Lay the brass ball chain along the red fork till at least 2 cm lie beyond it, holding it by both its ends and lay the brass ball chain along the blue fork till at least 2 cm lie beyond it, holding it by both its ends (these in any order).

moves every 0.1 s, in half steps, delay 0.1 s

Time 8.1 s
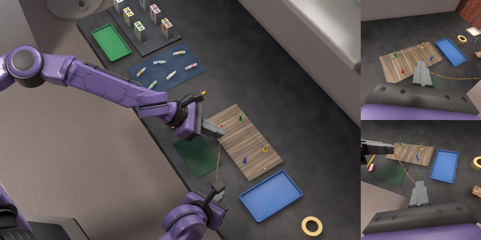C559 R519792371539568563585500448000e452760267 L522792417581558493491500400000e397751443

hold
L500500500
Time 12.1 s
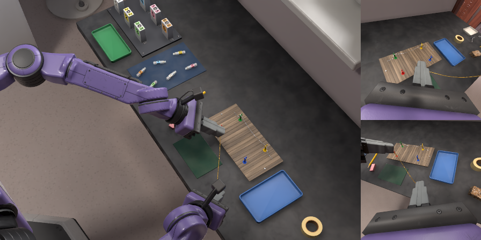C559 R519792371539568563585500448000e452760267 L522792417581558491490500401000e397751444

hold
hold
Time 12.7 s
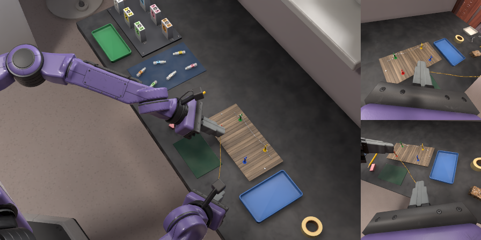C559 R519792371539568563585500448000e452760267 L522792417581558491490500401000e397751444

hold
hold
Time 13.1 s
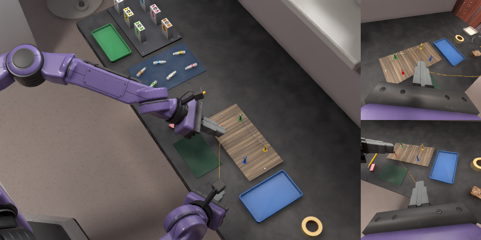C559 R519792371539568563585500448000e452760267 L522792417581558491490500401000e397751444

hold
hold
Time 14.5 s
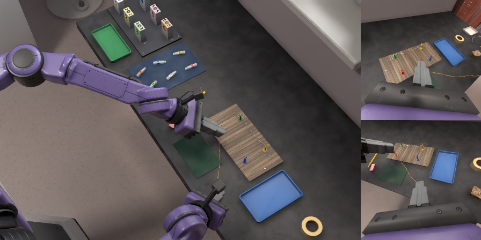C559 R519792371539568563585500448000e452760267 L522792417581558491490500401000e397751444

hold
hold
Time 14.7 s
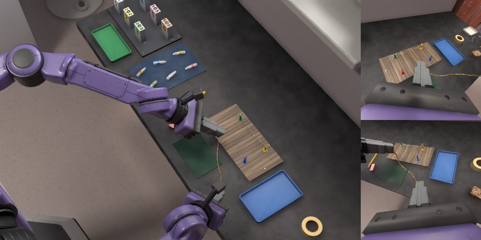C559 R519792371539568563585500448000e452760267 L522792417581558491490500401000e397751444

hold
hold
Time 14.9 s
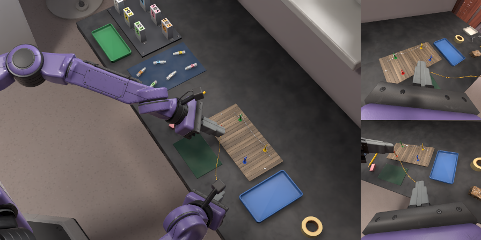C559 R519792371539568563585500448000e452760267 L522792417581558491490500401000e397751444

hold
hold
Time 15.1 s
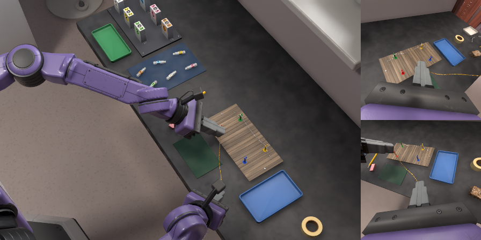C559 R519792371539568563585500448000e452760267 L522792417581558491490500401000e397751444

hold
hold
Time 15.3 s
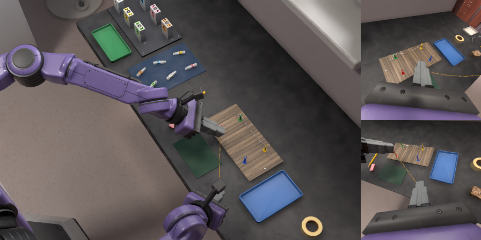C559 R519792371539568563585500448000e452760267 L522792417581558491490500401000e397751444

hold
hold
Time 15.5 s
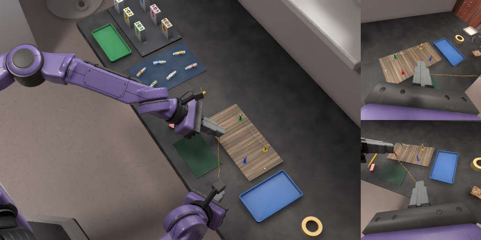C559 R519792371539568563585500448000e452760267 L522792417581558491490500401000e397751444

hold
hold
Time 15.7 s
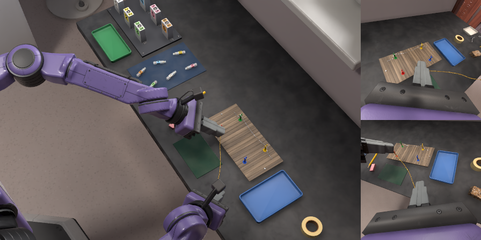C559 R519792371539568563585500448000e452760267 L522792417581558491490500401000e397751444

hold
hold
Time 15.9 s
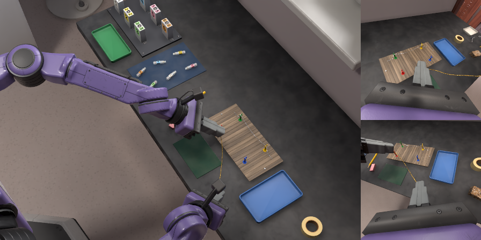C559 R519792371539568563585500448000e452760267 L522792417581558491490500401000e397751444

hold
hold
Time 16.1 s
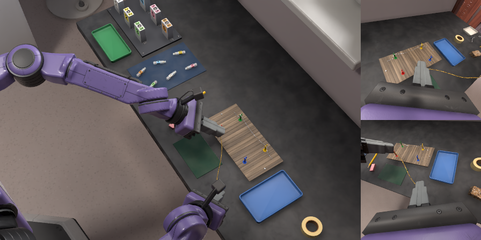C559 R519792371539568563585500448000e452760267 L522792417581558491490500401000e397751444

hold
hold
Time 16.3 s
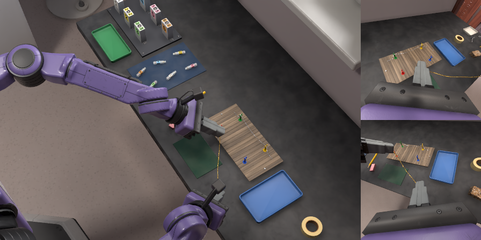C559 R519792371539568563585500448000e452760267 L522792417581558491490500401000e397751444

R510500509502494501500 L497500510500504500500
R521498521502488499500 L496500520502510501500
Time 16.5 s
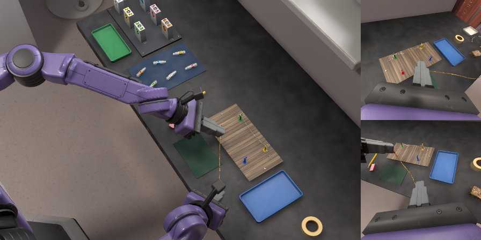C559 R520792371538567563586500449000e452760267 L522792417581558491489500401000e397752444

R541498542503482497500 L496500541502514501500
R559498560505480497500 L493500556500518500500
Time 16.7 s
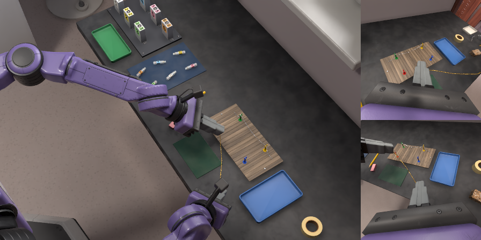C559 R522792374535567566588500453000e455757269 L522792419580558488485500401000e397752446

R576500578505478497500 L492502573500520500500
R586502589505476497500 L490504579500520500500
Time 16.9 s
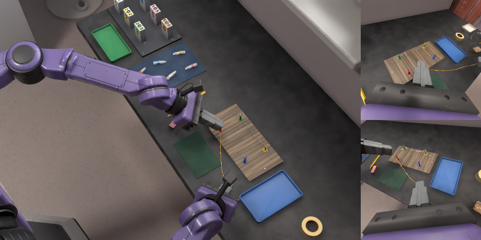C559 R528792380531566569591500458000e460752275 L521792425580558484480500402000e395754449

R589504592505476497500 L489510576500520500500
R582510586505478497500 L488514567500520500500
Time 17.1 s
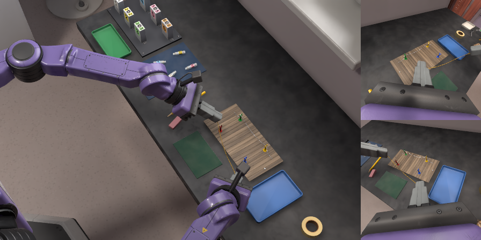C559 R535793388526565571594500465000e467747285 L520793431579559480475500403000e394757452

R563516567505482497500 L487518548500516500500
R542518546505488497500 L489520528500512500500
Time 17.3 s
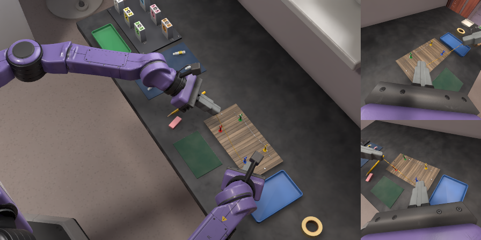C559 R542794394522564573596500471000e472746294 L519794436577559475470500405000e393759454

R522514524
L496506505
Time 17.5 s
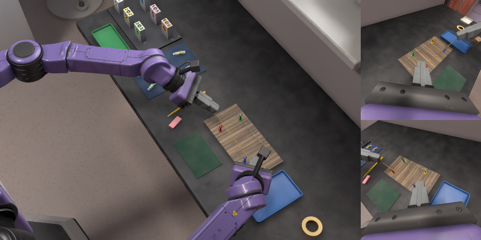C559 R544796397520563575596500473000e473747298 L519796438577559473467500406000e393760454

hold
hold
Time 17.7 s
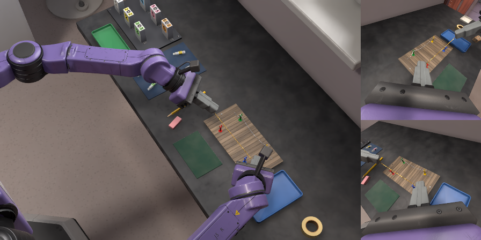C559 R544796397520563575596500473000e474747298 L519796438577558473467500406000e393760454

hold
hold
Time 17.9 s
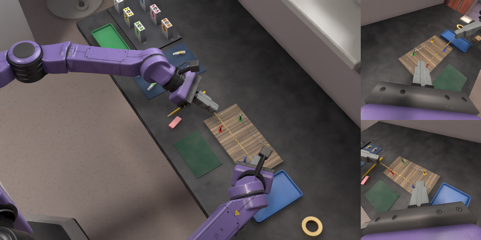C559 R544796397521563575596500473000e474747298 L519796438577558473467500406000e393760454

R500500500
hold
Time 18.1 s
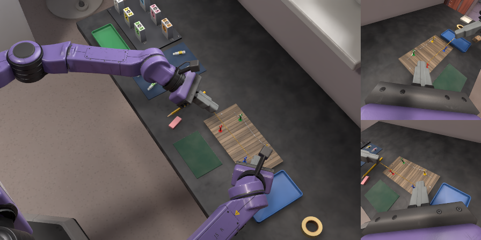C559 R544796397521563575596500473000e474747298 L519796438577558473467500406000e393760454

hold
hold
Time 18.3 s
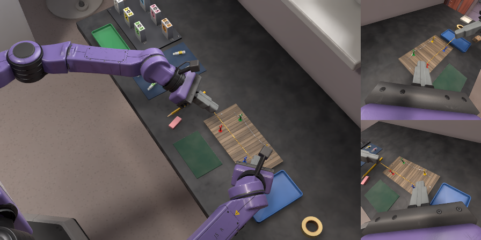C559 R544796397521563575596500473000e474747298 L519796438577558473467500406000e393760454

hold
hold
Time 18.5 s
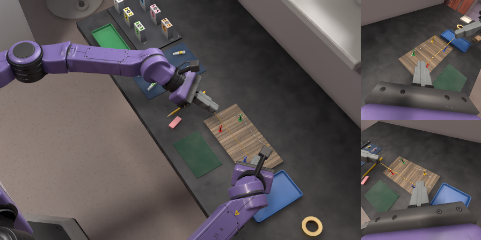C559 R544796397521563575596500473000e474747298 L519796438577558473467500406000e393760454

hold
hold
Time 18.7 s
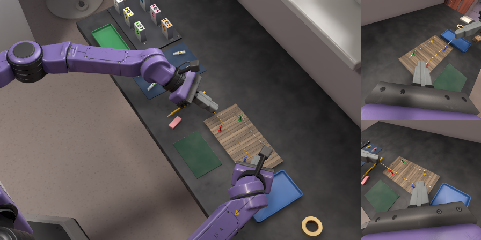C559 R544796397521563575596500473000e474747298 L519796438577558473467500406000e393760454

hold
hold
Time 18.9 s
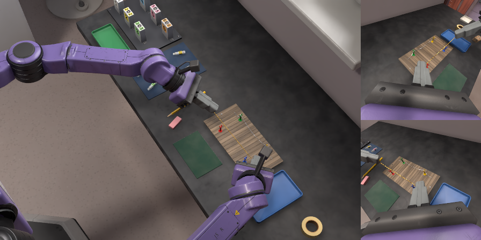C559 R544796397521563575596500473000e474747298 L519796438577558473467500406000e393760454

hold
hold
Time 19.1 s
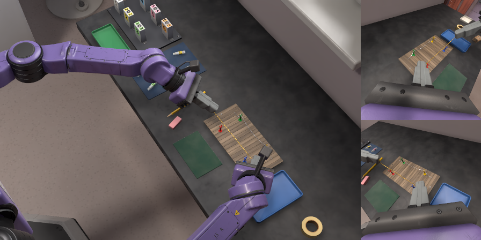C559 R544796397521563575596500473000e474747298 L519796438577558473467500406000e393760454

hold
hold
hold
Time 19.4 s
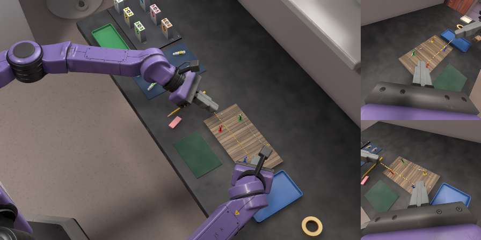C559 R544796397521563575596500473000e474747298 L519796438577558473467500406000e393760454

hold
hold
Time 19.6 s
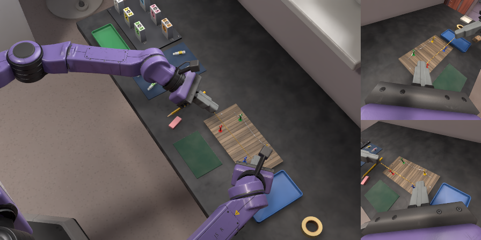C559 R544796397521563575596500473000e474747298 L519796438577558473467500406000e393760454

hold
hold
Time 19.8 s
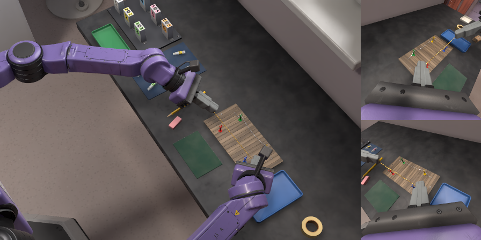C559 R544796397521563575596500473000e474747298 L519796438577558473467500406000e393760454

hold
hold
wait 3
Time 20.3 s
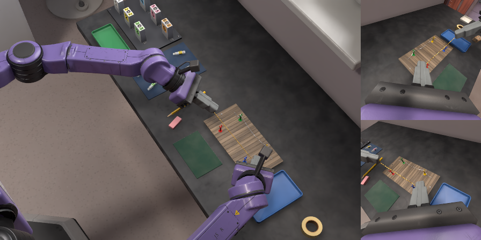C559 R544796397521563575596500473000e474747298 L519796438577558473467500406000e393760454

hold
hold
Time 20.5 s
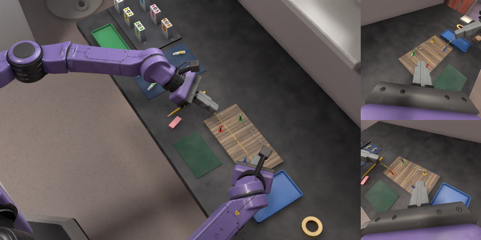C559 R544796397521563575596500473000e474747298 L519796438577558473467500406000e393760454

hold
hold
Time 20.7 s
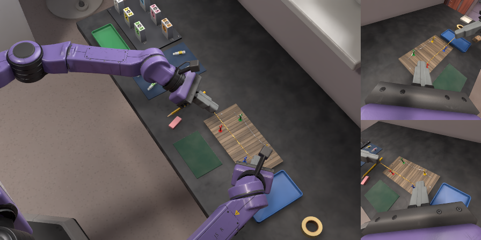C559 R544796397521563575596500473000e474747298 L519796438577558473467500406000e393760454

hold
hold
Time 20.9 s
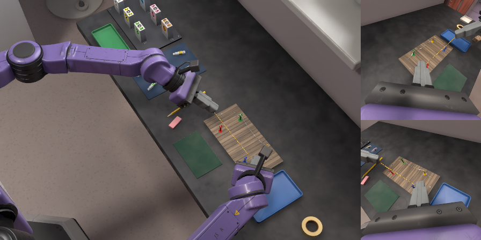C559 R544796397521563575596500473000e474747298 L519796438577558473467500406000e393760454

hold
hold
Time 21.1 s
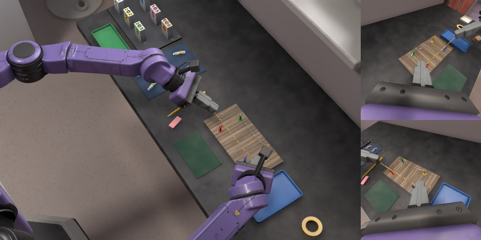C559 R544796397521563575596500473000e474747298 L519796438577558473467500406000e393760454

hold
hold
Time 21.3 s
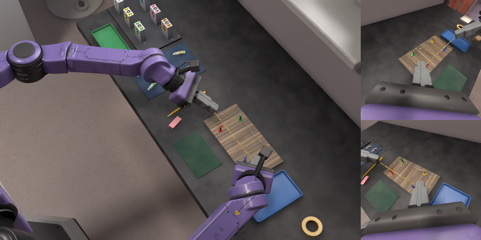C559 R544796397521563575596500473000e474747298 L519796438577558473467500406000e393760454

hold
hold
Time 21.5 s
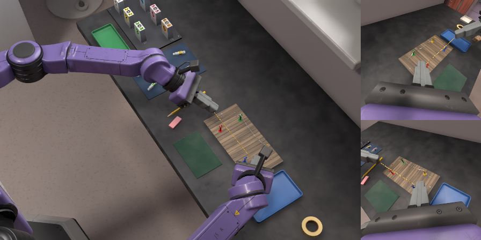C559 R544796397521563575596500473000e474747298 L519796438577558473467500406000e393760454

hold
hold
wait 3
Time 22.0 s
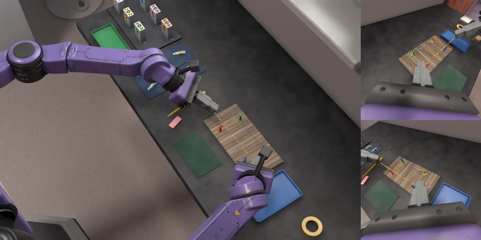C559 R544796397521563575596500473000e474747298 L519796438577558473467500406000e393760454

hold
hold
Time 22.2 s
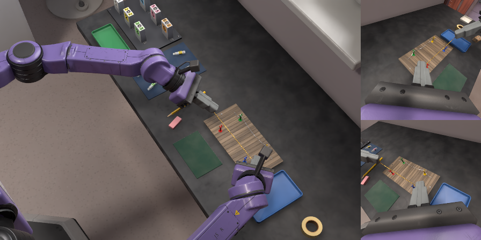C559 R544796397521563575596500473000e474747298 L519796438577558473467500406000e393760454

hold
hold
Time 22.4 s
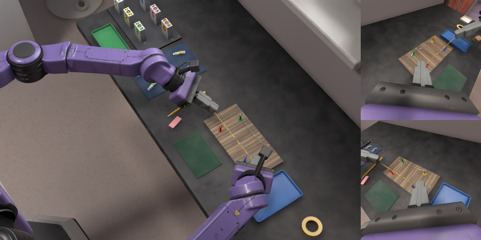C559 R544796397521563575596500473000e474747298 L519796438577558473467500406000e393760454

hold
hold
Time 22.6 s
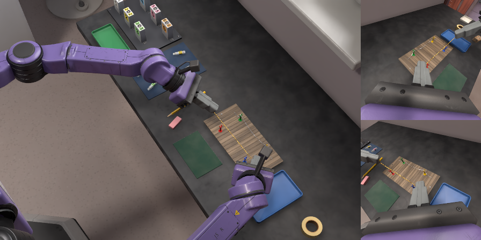C559 R544796397521563575596500473000e474747298 L519796438577558473467500406000e393760454

hold
hold
